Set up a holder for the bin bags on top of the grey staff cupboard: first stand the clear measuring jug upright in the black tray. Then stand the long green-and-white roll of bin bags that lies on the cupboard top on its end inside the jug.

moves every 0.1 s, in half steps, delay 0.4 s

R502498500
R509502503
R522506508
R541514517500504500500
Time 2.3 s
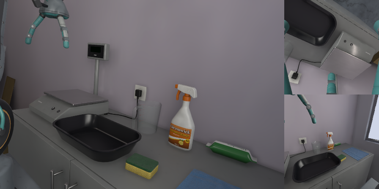C511 R418496425500600500423500564142t500418647i571541647m429541647e422442346

R562520528502508500500
R582528539502516500500
R599536546504524501500
R610540550506534501500
R612540552506540499500
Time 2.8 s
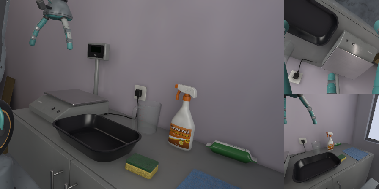C511 R421497426500600500424500565142t500418647i571541647m429541647e423442348

R612540552506544499500
R612540552508546499500
R610540552508546499500
R610540550508548499500
R610538550508546499500
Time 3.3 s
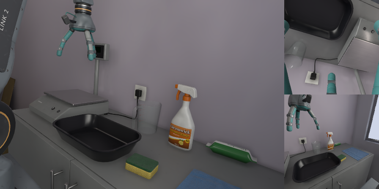C511 R442505437500600502439498579142t500418647i571541647m429541647e428445356

R610538550508548499500
R610540550508546499500
R610540552508548499500
R610540552508546499500
R610540550508546501500
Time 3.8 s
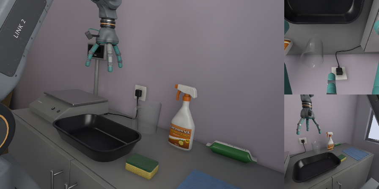C511 R465514448501600507468494595142t500418647i571541647m429541647e437450368

R610540550508546501500
R610542550508546499500
R608548551508544499500
R606558551506538499500
R595566545504528499500
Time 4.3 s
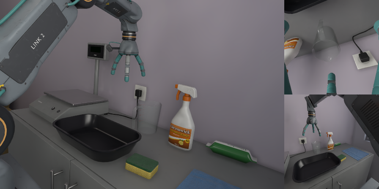C511 R485521458504599510498490599142t500418647i571541647m429541647e449460380

R577572536504518499500
R553568523
R528556511
R513536504
R504518499
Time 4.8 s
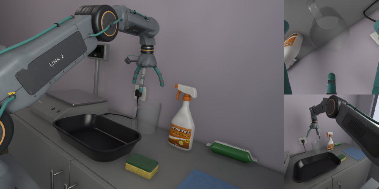C511 R509534469507599512528486595142t500418647i571541647m429541647e463479393

hold
hold
hold
hold
hold
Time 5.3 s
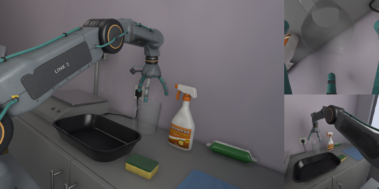C511 R514543472508599513530485594142t500418647i571541647m429541647e468487397

R499496496
R499494496
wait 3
R501510496
R501526496500502500500
R501548496
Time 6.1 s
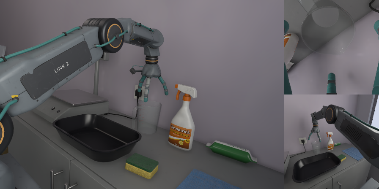C511 R514543472508599513530485594142t500418647i571541647m429541647e468487396

R502564498
R502570498
R502568500
R502556500
R502544500
hold
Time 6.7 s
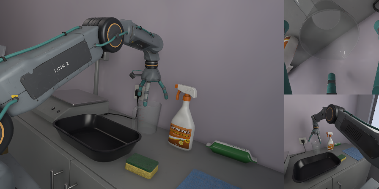C511 R514550471508599513531485594142t500418647i571541647m429541647e468486396

R502510498
hold
hold
R500498498
hold
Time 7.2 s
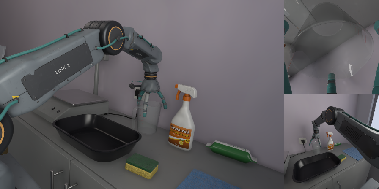C511 R515561472508599513531485594142t500418647i571541647m429541647e468488397

Rt500512500i490494500m510494500
hold
Rt500510499i491495499m509495499
Rt500507499i491495499m509495499
Rt500506500i490495500m510495500
Rt500505500i490494500m511494500
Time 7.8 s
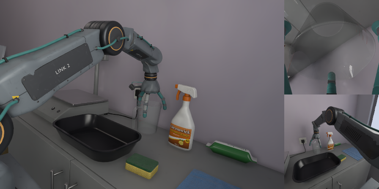C511 R515562472508599513531485594134t500425647i565537647m435537647e468488397

Rt500499501i498499501m502499501
Rt500501501i491495501m509495501
Rt500508502i483491501m516491501
Rt500513502i478488500m521488500
R499490496i479490500m520490500
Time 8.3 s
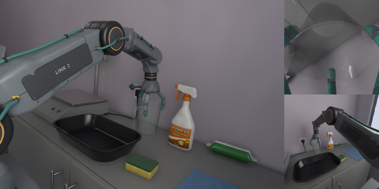C511 R515562472508599513531485594113t500434646i555531646m445531646e468488397

R497478494
R495454493i480490500
R490426488
R478406475500502500500
R457398461500504500500
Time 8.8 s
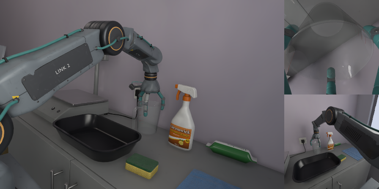C511 R515561472508599513531485594111t500434648i554530647m446530647e468488397

R434406444500504500500
R413426430500506500500
R399448420500506500500
R390468415500506500500
R388482412498506500500
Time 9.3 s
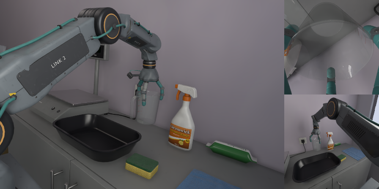C511 R512548469508599513532485594111t500434648i554530647m446530647e465480393

R386492412498506500500
R386500412498508502500i480489500
R386506412
R394514417498506502500
R406520427
